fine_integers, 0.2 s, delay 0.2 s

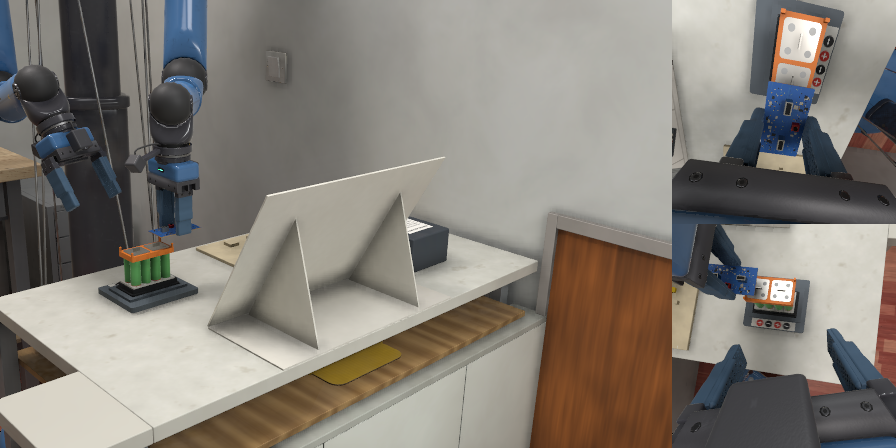R 512 -32 174, 39 37 -84, 68 -73 0, 94. L 554 109 123, -1 1 -100, -90 -43 0, 44. Base. Camera 1901 -63 562, -90 32 -31, 33 94 4
51189,-3159,17389,-26314,-10375,-7722,9395,55414,10934,12302,-26591,16728,148,4387,0,0,0

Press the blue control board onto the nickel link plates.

51159,-3158,17402,-26302,-10375,-7724,9395,57729,5334,11423,-26629,16635,28,3389,-10,-7,-1
